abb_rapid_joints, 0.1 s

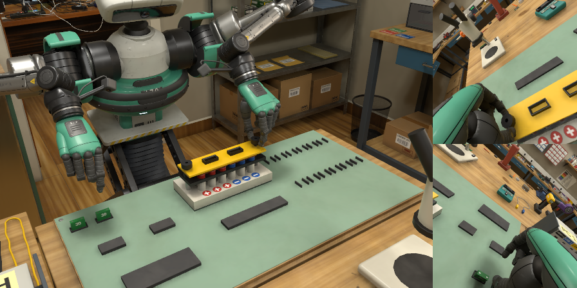R joints 129 87 -104 138 68 -72 55, 449 -255 990, 8 0 -100, 100 1 8, 19, tips 15 23 125, 15 71 125, 6 44 74, -10 40 66, -22 39 59. L joints 145 48 -122 128 77 -70 87, 473 128 990, 0 0 -100, -99 -12 0, 10, tips 16 -30 124, 15 -65 126, 7 -45 63, -10 -43 56, -22 -42 51. Torso joints 196. Base. Camera 1207 -393 1475, -76 43 -49, 50 87 -3
T_ROB_R: MoveAbsJ [128.6,86.6,-104.2,138.2,68.2,-71.9,54.7], vmax, fine, tool0;
T_ROB_R: g_MoveTo 19.3;
T_ROB_R: Set_thumb [15.1,23.1,124.5];
T_ROB_R: Set_index [15.5,71.0,125.2];
T_ROB_R: Set_middle [6.2,43.8,74.1];
T_ROB_R: Set_ring [-9.6,40.3,66.0];
T_ROB_R: Set_little [-21.7,39.3,59.1];
T_ROB_L: MoveAbsJ [145.5,47.7,-121.8,128.0,77.1,-70.4,87.2], vmax, fine, tool0;
T_ROB_L: g_MoveTo 9.7;
T_ROB_L: Set_thumb [15.7,-30.1,123.9];
T_ROB_L: Set_index [15.1,-65.1,125.6];
T_ROB_L: Set_middle [6.6,-44.6,63.4];
T_ROB_L: Set_ring [-9.8,-42.6,56.5];
T_ROB_L: Set_little [-21.7,-41.8,51.1];
Set_torso [196.1];
Set_base [0.0,0.0,0.0];

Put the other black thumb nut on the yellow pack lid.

T_ROB_R: MoveAbsJ [128.6,86.7,-104.2,138.2,68.2,-72.0,54.7], vmax, fine, tool0;
T_ROB_R: g_MoveTo 19.0;
T_ROB_R: Set_thumb [15.0,23.3,124.5];
T_ROB_R: Set_index [15.4,71.2,125.5];
T_ROB_R: Set_middle [6.2,43.9,74.3];
T_ROB_R: Set_ring [-9.6,40.4,66.1];
T_ROB_R: Set_little [-21.5,39.3,59.1];
T_ROB_L: MoveAbsJ [142.5,57.8,-120.5,128.0,80.5,-57.1,55.5], vmax, fine, tool0;
T_ROB_L: g_MoveTo 0.0;
T_ROB_L: Set_thumb [15.8,-34.3,122.8];
T_ROB_L: Set_index [16.2,-58.8,123.7];
T_ROB_L: Set_middle [6.6,-44.6,64.6];
T_ROB_L: Set_ring [-9.9,-42.3,57.0];
T_ROB_L: Set_little [-21.7,-40.8,52.3];
Set_base [0.0,-0.2,0.0];
